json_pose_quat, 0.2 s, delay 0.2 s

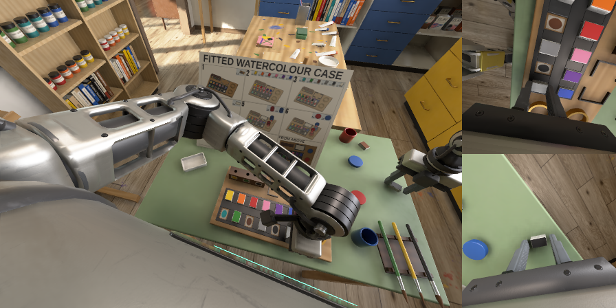R 486 -387 19, 0 0 -100, -34 -94 1, 42. L 233 -95 34, 0 0 -100, 100 6 0, 29. Base. Head 20 56. Camera 107 24 509, 53 19 -83, 34 -94 0
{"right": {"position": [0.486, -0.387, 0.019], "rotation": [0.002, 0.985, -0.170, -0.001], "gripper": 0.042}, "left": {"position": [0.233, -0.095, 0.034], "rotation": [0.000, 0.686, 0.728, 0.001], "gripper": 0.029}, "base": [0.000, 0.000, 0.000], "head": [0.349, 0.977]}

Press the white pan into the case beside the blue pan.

{"right": {"position": [0.486, -0.387, 0.020], "gripper": 0.002}, "left": {"position": [0.233, -0.095, 0.036], "gripper": 0.044}, "head": [0.347, 0.976]}
